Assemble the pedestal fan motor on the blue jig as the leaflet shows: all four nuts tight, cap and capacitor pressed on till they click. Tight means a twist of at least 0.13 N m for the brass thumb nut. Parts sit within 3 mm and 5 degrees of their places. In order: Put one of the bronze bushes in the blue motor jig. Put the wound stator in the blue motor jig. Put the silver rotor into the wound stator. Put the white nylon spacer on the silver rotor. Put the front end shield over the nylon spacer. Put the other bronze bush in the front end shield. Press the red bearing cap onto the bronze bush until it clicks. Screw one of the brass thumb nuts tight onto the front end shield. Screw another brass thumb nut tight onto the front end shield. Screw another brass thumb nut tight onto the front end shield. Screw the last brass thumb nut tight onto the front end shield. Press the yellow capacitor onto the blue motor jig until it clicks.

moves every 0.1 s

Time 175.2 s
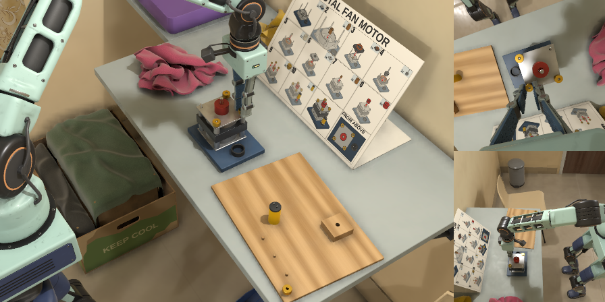C546 R510744516500600500451500587019e439634485

hold
hold
R500500500500496500500
R500500500499478500500
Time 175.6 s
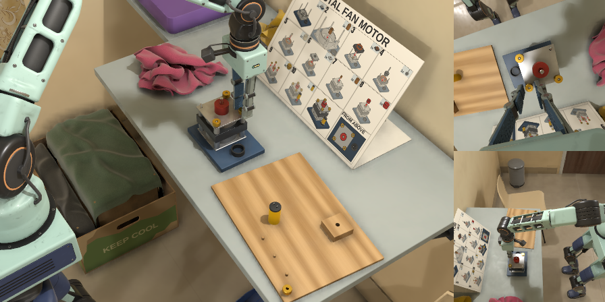C546 R509744516500600500449500586027e439634485

R500500500500459499500
R500500500500448500500
R500500499500444500500
R500500500500442500500
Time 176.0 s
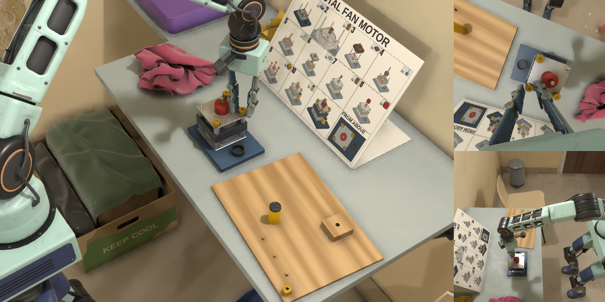C546 R510744517501600500405501530027e442631481

R499500500500441500500
R500500500500441500500
R500500500500441500500
R500499500500441500500
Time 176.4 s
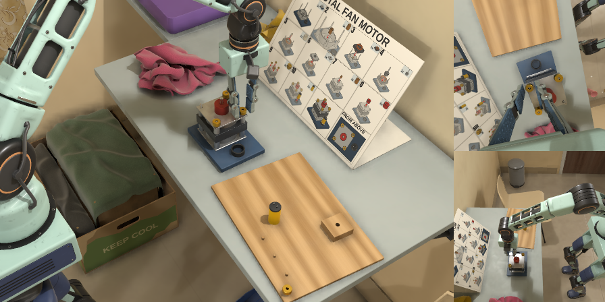C546 R509744517501600500417501444027e447628475

R500500500500442500500
R500500500500441500500
R500500500500441501500
R500500500500442500500
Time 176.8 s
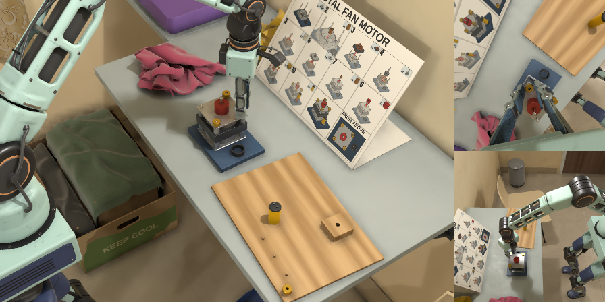C546 R509744517501600500491500400027e453626469

R500500500500442500500
R500500500499442500500
R501500500500442500500
R500500500500441500500
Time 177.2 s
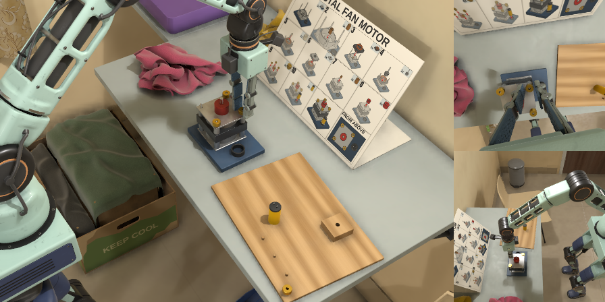C546 R509744517501600500572499430027e458626464

R500500499500441500500
R500500500500441500500
R500501500500441500500
R500500500499442500500
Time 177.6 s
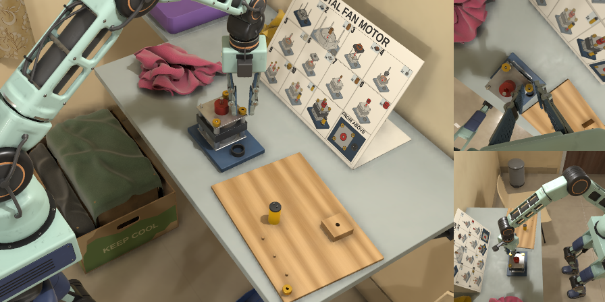C546 R509744517501600500599499513027e464627458

R500500500499442500500
R500500500500441500500
R500500500500441500500
R500500500500441500500
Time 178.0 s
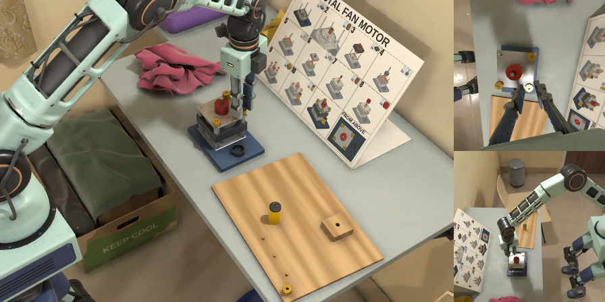C546 R509744517501600500552499585027e469629453

R500500500500441501500
R500500500500442500500
R500501500500442500500
R499501500500444500500
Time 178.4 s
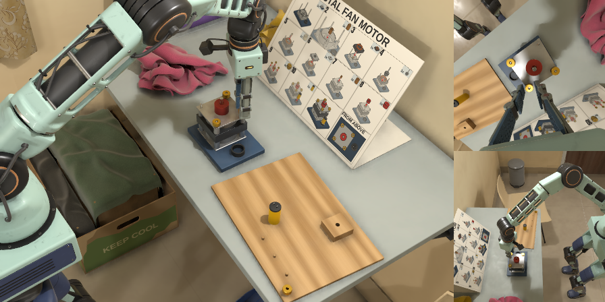C546 R509744517501600500467500594027e474632448

R500500500500449500500
R500500500500463500500
R500500500500479500473
R500500500500490500500
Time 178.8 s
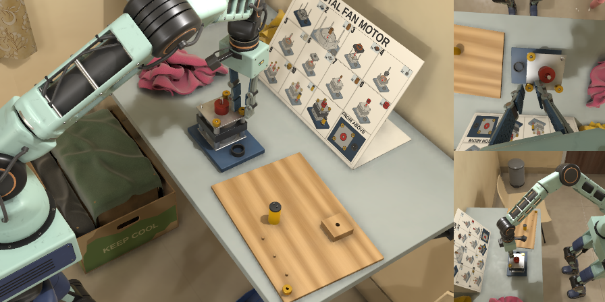C546 R509744518501600501421500561027e477634444

hold
hold
hold
hold
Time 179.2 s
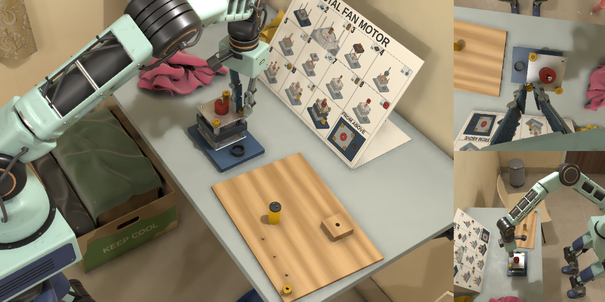C546 R509744518501600501419501559018e477635444

R500500500500505500500
R500500500500525500500
R500500500500546500500
R500500500500556500500
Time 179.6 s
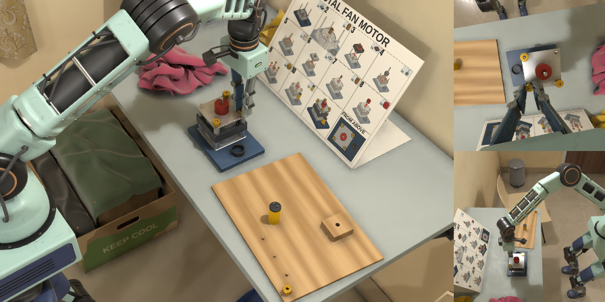C546 R509744517501600500446500584017e475633446

R500500500500559500500
R500500500500560500500
R500500500500558500500
R500500500500558500500
